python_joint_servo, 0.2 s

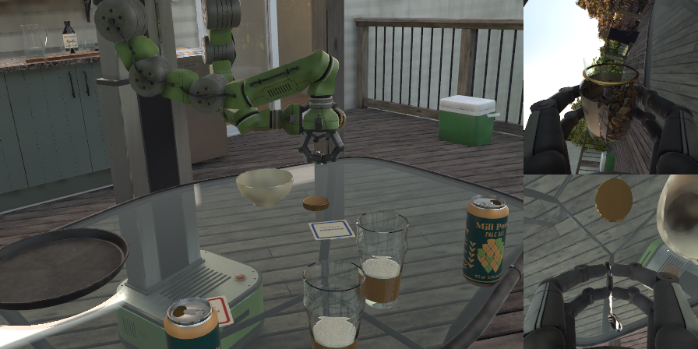R joints -26 24 37 47 123 139 -58, 570 19 77, 2 -6 -100, -87 -49 1, 4, tips 18 -12 129, 18 8 129, -18 9 130, -18 -9 131. L joints -35 -38 46 86 70 85 -106, 498 197 150, 81 59 -5, 11 -22 -97, 66, tips 19 41 146, 18 -41 146, -18 -42 146, -18 40 146. Torso joints 605. Camera 1283 -1107 518, -60 73 -33, 78 62 -5
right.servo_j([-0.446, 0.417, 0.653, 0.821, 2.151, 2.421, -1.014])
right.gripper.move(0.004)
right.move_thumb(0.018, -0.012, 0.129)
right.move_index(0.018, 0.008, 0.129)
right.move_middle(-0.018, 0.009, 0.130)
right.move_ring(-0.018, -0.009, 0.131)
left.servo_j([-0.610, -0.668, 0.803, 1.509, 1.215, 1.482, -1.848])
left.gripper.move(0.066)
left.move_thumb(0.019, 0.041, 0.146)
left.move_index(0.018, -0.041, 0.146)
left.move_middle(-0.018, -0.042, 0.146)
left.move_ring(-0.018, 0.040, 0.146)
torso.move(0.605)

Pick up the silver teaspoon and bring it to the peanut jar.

right.servo_j([-0.461, 0.344, 0.715, 0.924, 2.137, 2.393, -1.016])
right.move_thumb(0.018, -0.011, 0.128)
right.move_index(0.018, 0.007, 0.129)
right.move_middle(-0.018, 0.007, 0.130)
right.move_ring(-0.018, -0.007, 0.129)
left.servo_j([-0.611, -0.669, 0.804, 1.510, 1.214, 1.483, -1.850])
left.gripper.move(0.051)
left.move_thumb(0.019, 0.002, 0.134)
left.move_index(0.018, 0.010, 0.127)
left.move_middle(-0.018, 0.010, 0.127)
left.move_ring(-0.018, -0.009, 0.128)
